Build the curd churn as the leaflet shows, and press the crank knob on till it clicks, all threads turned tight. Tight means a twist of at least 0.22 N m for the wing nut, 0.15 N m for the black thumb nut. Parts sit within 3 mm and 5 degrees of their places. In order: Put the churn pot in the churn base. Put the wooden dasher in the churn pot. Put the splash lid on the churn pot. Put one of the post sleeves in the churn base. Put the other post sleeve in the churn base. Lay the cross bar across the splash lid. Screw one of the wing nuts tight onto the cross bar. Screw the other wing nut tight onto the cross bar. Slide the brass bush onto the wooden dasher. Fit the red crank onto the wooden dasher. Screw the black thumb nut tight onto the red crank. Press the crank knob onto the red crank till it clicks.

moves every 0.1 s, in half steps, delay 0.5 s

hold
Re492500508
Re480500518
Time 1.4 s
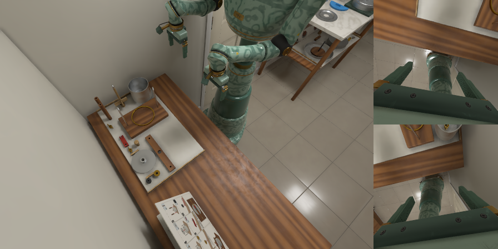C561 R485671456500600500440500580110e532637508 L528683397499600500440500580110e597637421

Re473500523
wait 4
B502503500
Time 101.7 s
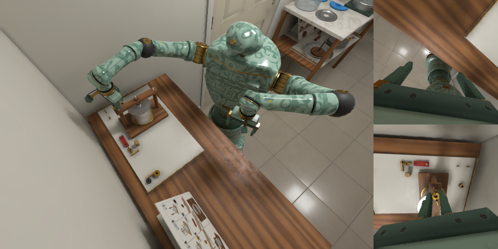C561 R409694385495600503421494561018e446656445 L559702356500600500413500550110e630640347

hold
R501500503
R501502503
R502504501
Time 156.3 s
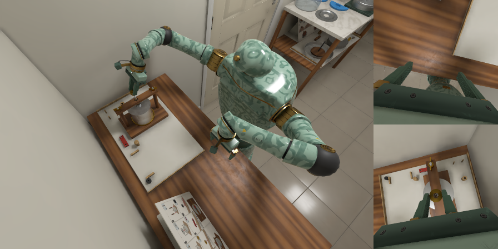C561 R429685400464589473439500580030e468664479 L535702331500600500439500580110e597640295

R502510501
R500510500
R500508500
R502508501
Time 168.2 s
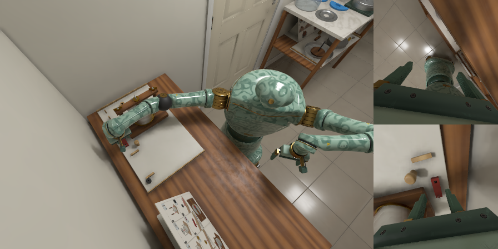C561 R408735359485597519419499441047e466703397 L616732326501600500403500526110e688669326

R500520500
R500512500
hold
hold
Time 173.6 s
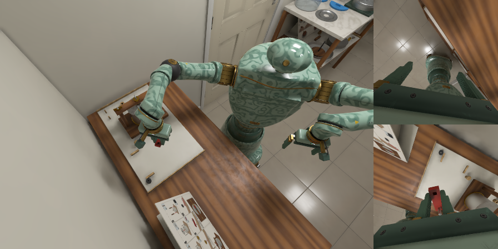C561 R468681330499600498403500526023e479648399 L616696326500600499403500526110e688634338

R500462500e510462498 L502462501e499462508
R500460500e510462498 L500460500e497462507
R500460500e509464495 L500460500500500500500e498462506
R502458501e510462496 L500460500e498460506
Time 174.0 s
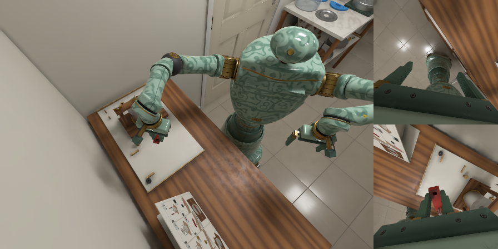C561 R468671330499600498404500526023e481639399 L616687326500600499403500526110e687625340

R502458501e510460496 L500458500e497460507
R499462502e509464495 L502462501e498464506
R499466502e509468495 L502466501e498466504
R500464500e509468495 L500464500e498466506
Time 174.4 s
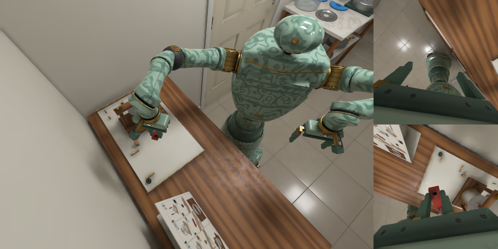C561 R468663330499600498404500526023e484631398 L616678326500600499403500526110e687617342

R500468500502500501500e507470494 L499466502e498466504
R500468500e506468496 L499468502e497466501
R502468501e504466500 L500470500502500501500e497464501
R502476501e503476499 L502476501e497472501
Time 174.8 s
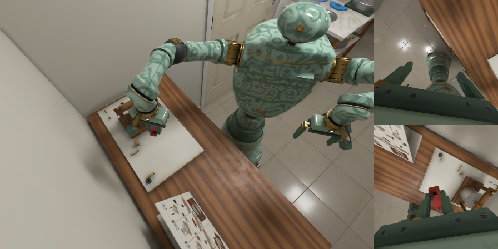C561 R468655330499600498404500526023e486622397 L616670326500600499403500526110e686609343

R500486500e501488498 L500484500e497486501
R500494500e500498496
R500496500
hold
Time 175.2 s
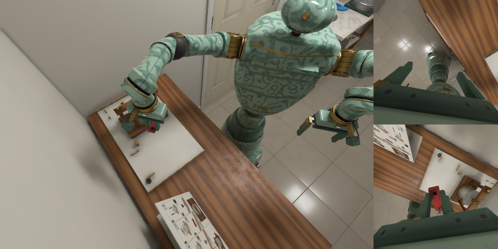C561 R468647330499600499404500526023e487615396 L616662326500600499403500526110e686601344

hold
hold
hold
B502503498
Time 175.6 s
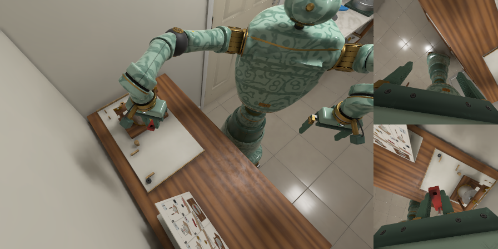C561 R468644330499600499404499526023e488612396 L616659326500600500403500526110e686597344

B507509492
B513515486
B517519481
B520523478
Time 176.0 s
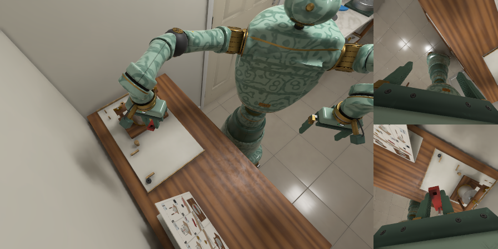C561 R468644330499600499404500526023e488612396 L616659326500600500403500526110e686597344

B521524478
B520523478
B517519481
B512514487
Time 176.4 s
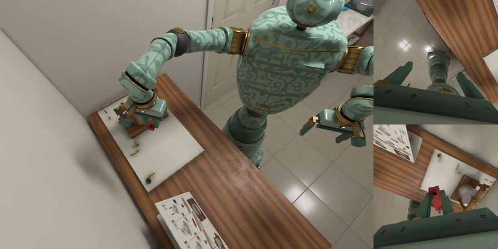C561 R468643330499600499404500529023e490612395 L616658322500600500404500528110e687597338

B507508493
hold
hold
hold
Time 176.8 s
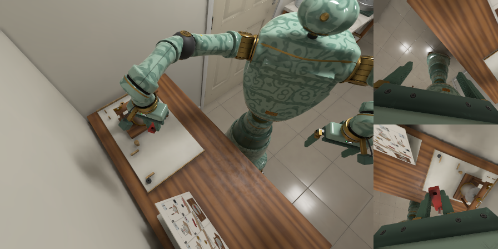C561 R469644327499600499406499534023e495612392 L616659311500600500406500534110e687597322

hold
R499500502
R490510524504504500500
R478522549507510499500
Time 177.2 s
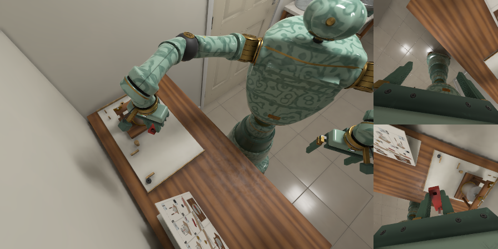C561 R469644326499600499407499537023e497612390 L616659305500600500407500537110e687597316

R466532566509514499500
R461538579512516498500
R456544590512520496500
R451548597515522495500
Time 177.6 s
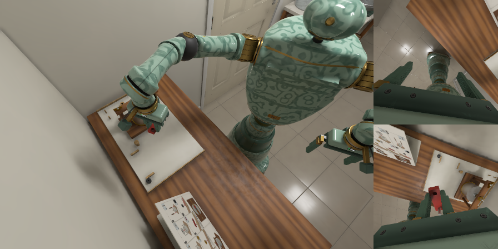C561 R469644327499600499407499537023e496612390 L616659305500600500407500537110e687597316

R451548599515520495500
R452550601515520495500
R452550599515520495500
R452548599515520495500
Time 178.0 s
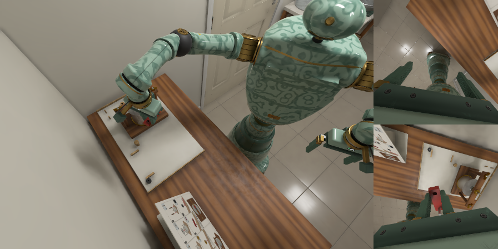C561 R462651340500600506411497546023e491616401 L616659305500600500407500537110e687597316

R452550599515520495500
R451550599515520495500
R455550592513518495500
R461548583513516495500
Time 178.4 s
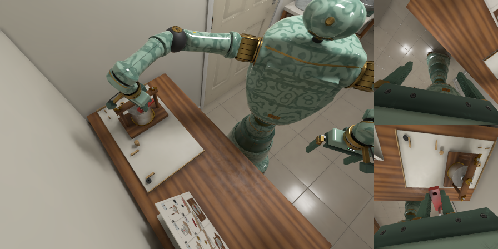C561 R451662362505599516420495560023e486622413 L616659305500600500407500537110e687597316

R468546567510514496500
R475544550508510497500
R484540528505506498500
R492532514
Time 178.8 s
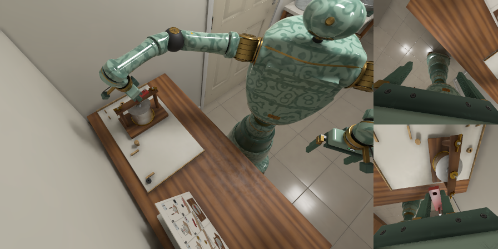C561 R441672381512596524428491569023e484628421 L616659305500600500407500537110e688597316

R498518506
R499504502500502500500
hold
hold
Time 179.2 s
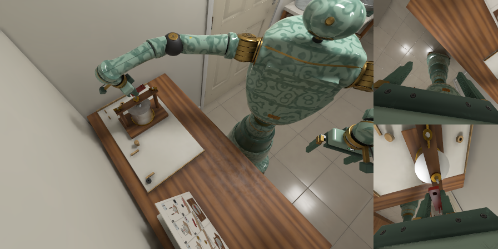C561 R432685400520593531437488577023e483634420 L616659305500600500407500537110e687597316

hold
R502498501
R504500502
R505504504
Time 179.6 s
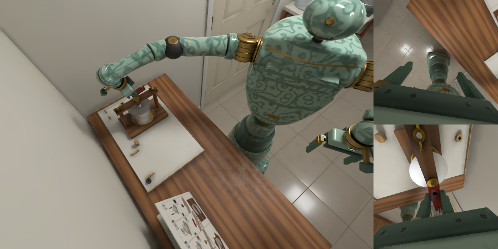C561 R431689401521592532439487578023e483636419 L616659306500600500407500537110e687597316

R502506505
R501504503
R502506501
R501508498
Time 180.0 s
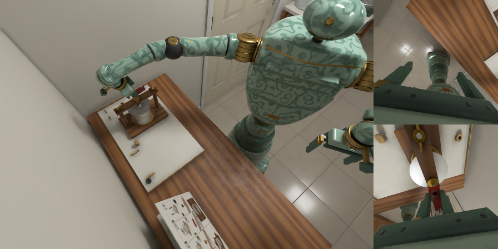C561 R431689401521592532439487578023e483636419 L616659305500600500407500537110e687597316

R501508498
R501510498
R500510500
R500508500
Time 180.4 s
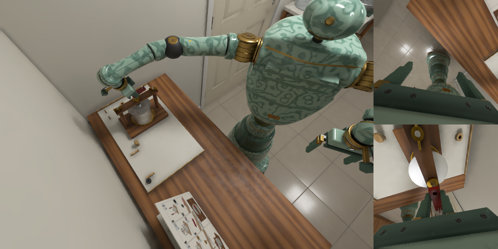C561 R432691402521592532439487578023e483636420 L616659306500600500407500537110e687597316

R502508501494500500500
R501506503484500502500
R500506504479500504500
R502506505480500502500
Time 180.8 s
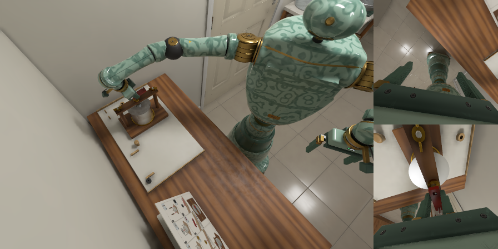C561 R432693402521592532439487578023e483637420 L616659305500600500407500537110e687597316

R501506503485500500500
R500506500489500500500
R500504500
R502504501497500501500
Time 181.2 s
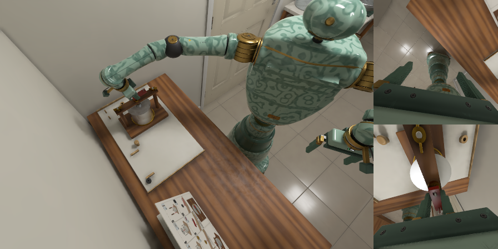C561 R432695402521594527439491579023e483638423 L616659305500600500407500537110e687597316

hold
hold
hold
R500500500500500500513
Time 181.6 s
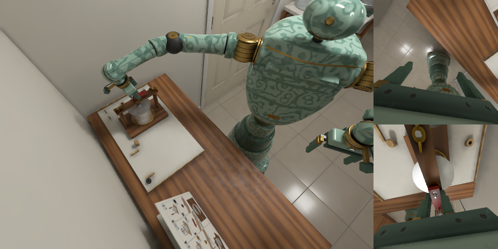C561 R432697402520597515439501579023e483639431 L616659305500600500407500537110e687597316

hold
hold
hold
hold
hold
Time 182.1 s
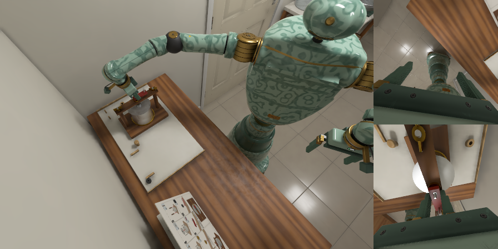C561 R432697402519597514439501579023e483639432 L616659305500600500407500537110e687597316

hold
R502470501
R503440497
R510426480499496502500
R522426457498490504503
R536436428496484505500
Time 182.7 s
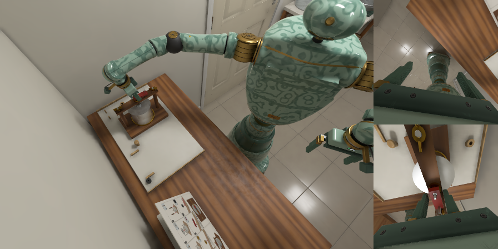C561 R432697402519597514439501579036e483639432 L616659305500600500407500537110e687597316

R548450405495480507504
R552458394495478507500e501474466
R553464392493478506500e503470460
R554464390491480505500
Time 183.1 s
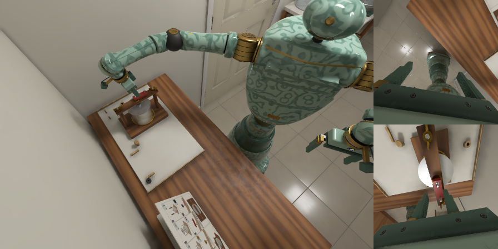C561 R433685399518598513437501578036e483636432 L616659306500600500407500537110e687597316

R556464391491478505504
R556466391491478505500
R554466390489478506500
R551468398490480504500
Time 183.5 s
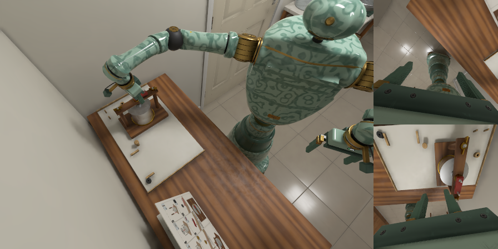C561 R444674378510599512426500567040e483632428 L616659305500600500407500537110e687597316

R549470403492482503500
R543474418492484503500
R537478431492486503503
R526482448495488502500
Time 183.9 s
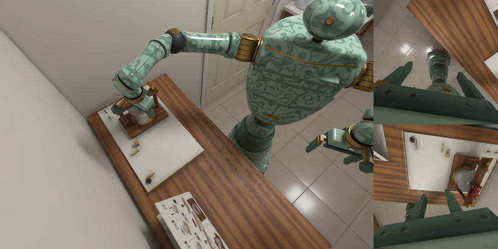C561 R456666354504600507416500554044e485625415 L616659305500600500407500537110e687597316

R517486464495492502500
R509494482
R504498495
hold
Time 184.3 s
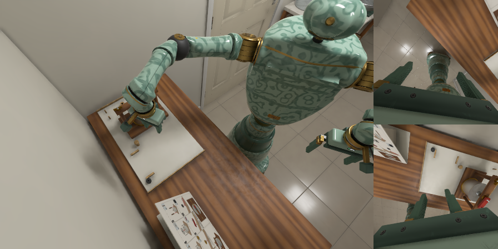C561 R466660334501600502409500542044e489621400 L616659305500600500407500537110e687597316

hold
hold
hold
R499502502 L500502500
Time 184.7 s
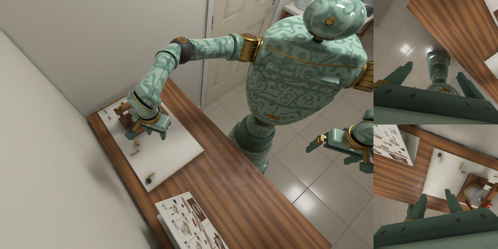C561 R469658327499600499407500537047e492620394 L616659305500600500407500537110e687597316

R499508502e498508499 L500508500e501508498
R500516500e499518497 L500516500e499518497
R500524500e496528498 L500524500e500526496
R500530500e494538500 L500530500e500532494
R500538500e492544499 L502538501e501538492
R500546500e492546499 L502544501e500542489
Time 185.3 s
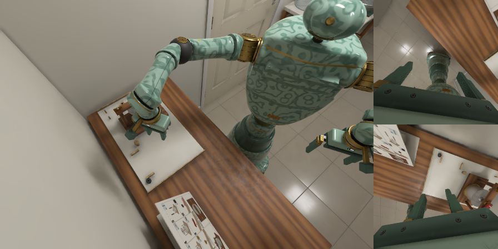C561 R469658327499600499407500537047e492620394 L616659305500600500407500537110e687597316

R500546500e491546501 L500546500e500542489
R500542500e492544499 L500544500e499540491
R501540503e492542499 L500540500e499540491
R501538503503500499500e492540499 L500538500e499540491
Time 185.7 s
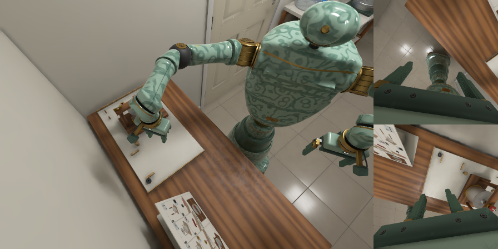C561 R469665326499600499407500537047e491626394 L616666305500600500407500537110e687603315

R500536500e494540498 L501536503e499538493
R501540498500500500500e491544501 L502540501e499540491
R502540501e490542502 L500540500503500499500e499540491
R499540502e490542502 L500540500e498540490
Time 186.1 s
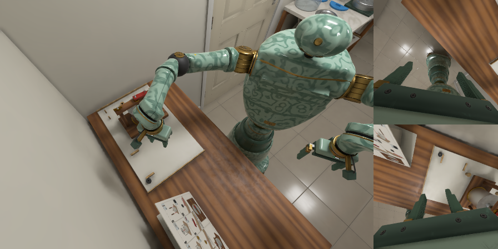C561 R469675326499600499407500537047e489636394 L616676305500600500407500537110e688612312

R499540502e491544501 L500540500500500500500e499540491
R500540500e491544501 L499540502e502542490
R502542501e489546500 L501542503e501544487
R502540501e491544501 L502540501e500540489
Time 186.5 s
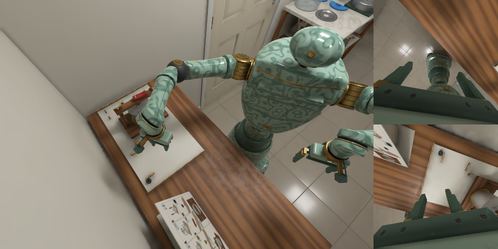C561 R469684326500600500407500537047e487646394 L616685305500600500407500537110e688621310

R500538500e492542499 L500538500e499538491
R500540500e492544499 L500540500e498542488
R500542500e489546500 L500542500e499542487
R502538501e491542501 L501540503e500538489
